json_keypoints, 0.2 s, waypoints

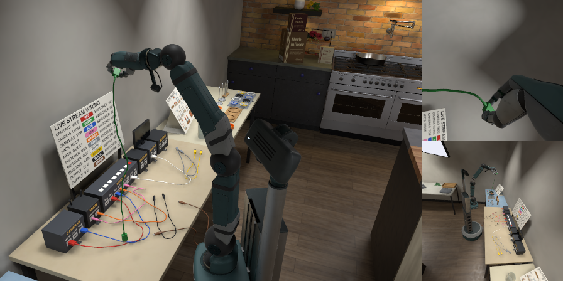R 399 -216 1693, 38 -70 -61, 89 9 45, 8, tips 15 31 124, 16 62 126, 7 45 62. Base. Camera 233 910 2043, -12 -87 -48, -99 12 3
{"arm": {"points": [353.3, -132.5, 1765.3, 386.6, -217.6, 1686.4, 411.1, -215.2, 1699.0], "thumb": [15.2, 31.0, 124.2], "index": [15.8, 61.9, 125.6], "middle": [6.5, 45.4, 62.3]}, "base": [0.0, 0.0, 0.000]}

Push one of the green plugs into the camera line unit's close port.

{"arm": {"points": [351.7, -132.9, 1765.5, 388.3, -217.8, 1688.3, 406.0, -216.0, 1697.4], "thumb": [16.2, 42.0, 121.3], "index": [16.8, 50.3, 121.2]}, "base": [-9.7, 0.2, -0.039]}
